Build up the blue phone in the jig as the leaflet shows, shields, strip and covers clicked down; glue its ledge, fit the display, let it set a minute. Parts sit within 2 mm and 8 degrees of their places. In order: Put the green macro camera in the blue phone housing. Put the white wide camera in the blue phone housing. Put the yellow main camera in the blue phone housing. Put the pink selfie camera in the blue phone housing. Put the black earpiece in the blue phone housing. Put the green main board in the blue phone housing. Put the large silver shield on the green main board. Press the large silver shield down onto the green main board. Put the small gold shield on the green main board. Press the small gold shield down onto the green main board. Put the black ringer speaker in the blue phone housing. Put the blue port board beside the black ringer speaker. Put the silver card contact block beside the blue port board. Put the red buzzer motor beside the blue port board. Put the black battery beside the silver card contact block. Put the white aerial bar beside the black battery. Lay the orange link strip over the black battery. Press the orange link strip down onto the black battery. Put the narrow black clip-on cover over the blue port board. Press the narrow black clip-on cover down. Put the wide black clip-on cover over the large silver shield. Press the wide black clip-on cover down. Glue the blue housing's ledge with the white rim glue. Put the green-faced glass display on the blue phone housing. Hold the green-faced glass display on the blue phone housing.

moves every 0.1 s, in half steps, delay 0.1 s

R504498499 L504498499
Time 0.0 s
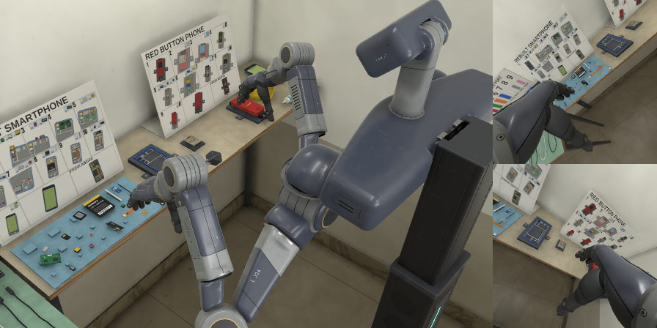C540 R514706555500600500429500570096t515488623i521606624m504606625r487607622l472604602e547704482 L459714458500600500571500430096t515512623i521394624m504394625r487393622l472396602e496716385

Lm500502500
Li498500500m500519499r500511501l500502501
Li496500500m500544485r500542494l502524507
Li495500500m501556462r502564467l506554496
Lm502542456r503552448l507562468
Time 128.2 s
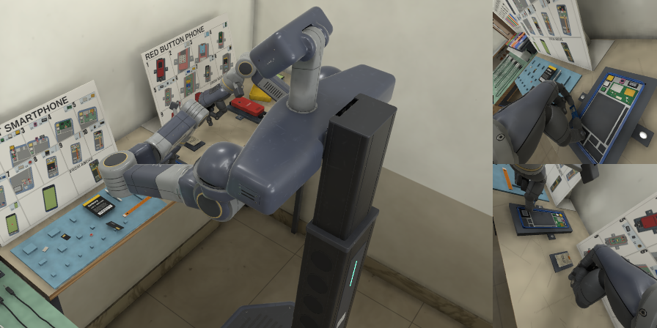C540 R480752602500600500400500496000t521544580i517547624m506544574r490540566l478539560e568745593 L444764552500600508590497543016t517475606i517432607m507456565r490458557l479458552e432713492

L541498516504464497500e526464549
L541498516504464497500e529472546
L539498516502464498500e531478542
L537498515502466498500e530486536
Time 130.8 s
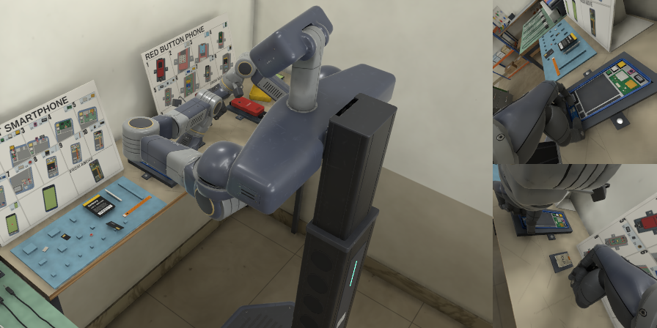C540 R480752601500600500400500496000t521544580i517547624m506544574r490540566l478539560e568745593 L458767558497599511561493579016t517475606i517432607m507456565r490458557l479458552e442700509

L500500498500502500500t500501500i500499500r500501500
Lt500502500i500498500r500501500
Lt500503500i500497500
L501498496m500501504r500500502l500501502
Lm500500506r500501504l500500503
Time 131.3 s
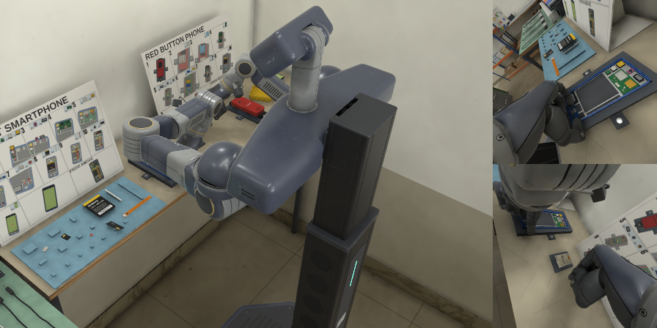C540 R480752601500600500400500496000t521544580i517547624m506544574r490540566l478539560e568745593 L457768559497599511562493578019t517477606i517430607m507456565r490459558l479458552e442700509

Li500499500m500500506l500502505
L500498498t500502500i500498500m500500505l500501503
L500490498m500500504r500500502e500488502
R499498494 L497482494t500495500i500504500r500500504l501501503e498474500
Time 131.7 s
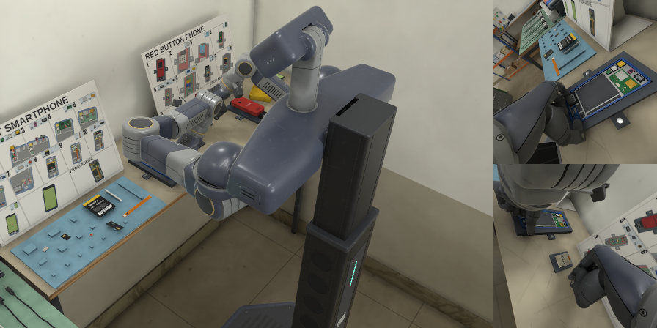C540 R480752601500600500400500496000t521544580i517547624m506544574r490540566l478539560e568745593 L457767558497599511562493578021t517479607i517428608m507456572r490460562l478460557e442699509

R490502475 L485482480500508500500t501489500i501509500e484466486
R479506455 L466488461498518500500t500497499i500502499m499500500l501500501e466472465
R465512431 L444494442496526501500t500501500i500502500m500500501l500500501e450480441
R456514414 L430496430496532503500t500495500i500505500e444476424
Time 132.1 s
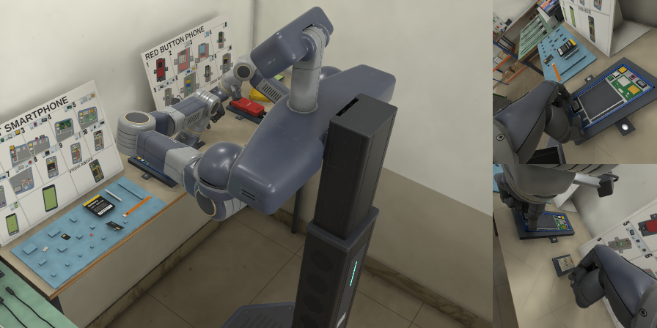C540 R478753597500600500400500496000t521544580i517547624m506544574r490540566l478539560e566746593 L454764555498599511567494574012t517472607i518434607m506456574r490460565l479461559e438694505

R453516406 L427500422498534502500i500504501e446472413
R453514408 L427500422496536503500t501497500i501505500e451468404
R456516410 L427498422496536503500t500499500e460468401
R458516413 L427496422497536505500e467464394
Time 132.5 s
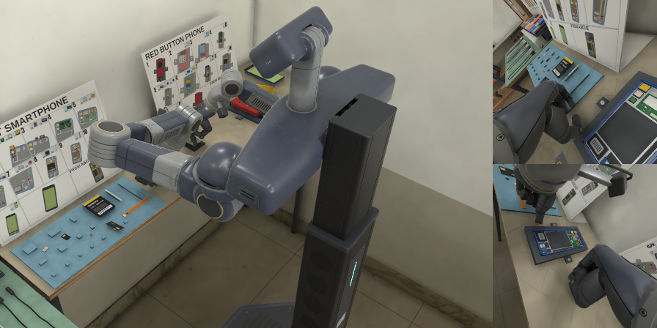C540 R467756578500600500400500496000t521544580i517547624m506544574r490540566l478539560e557748591 L438764539499600509584496555007t517468607i518437608m507456575r490460566l479461560e426688486

R465512429 L427498422497536505500t500498500i500501500e477466392
R476508449 L428498424496536503500t500500499i500503499m500500499l500500499e487468389
R488506474 L430500424496534503500t500499499i499501500e496468385
L430498424496534503500t500499499i500502499
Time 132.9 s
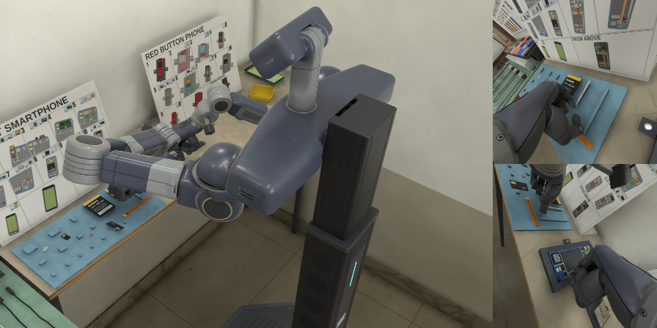C540 R460759563500600500400500496000t521544580i517547624m506544574r490540566l478539560e547748590 L422764522499600507595499530005t517468607i518439608m507456575r490460566l479461560e421681462

L428498424497536505500t500499500i500499500e514498370
L428498424497536505500m500500501l500500501e524516365
L428498424498536502500i500499501e538524365
L432498430498532502500
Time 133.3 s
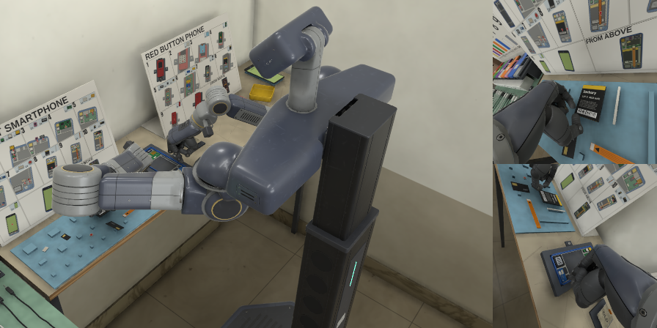C540 R459760562500600500400500496000t521544580i517547624m506544574r490540566l478539560e547748589 L406764506498600504600502503004t517467606i518439607m507456574r490460566l479461559e424679434

L459498456499520504500
L487498484
hold
hold
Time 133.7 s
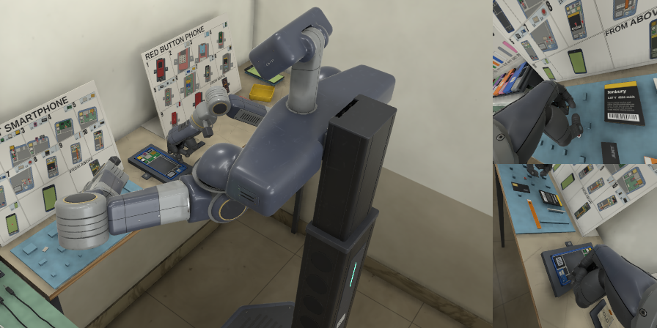C540 R459760562500600500400500496000t521544580i517547624m506544574r490540566l478539560e547748589 L396764495497600504599503487004t517467606i518439608m507456575r490460566l478461560e431680419

L504498501500500500500
hold
R504498499 L502498500
R504498501
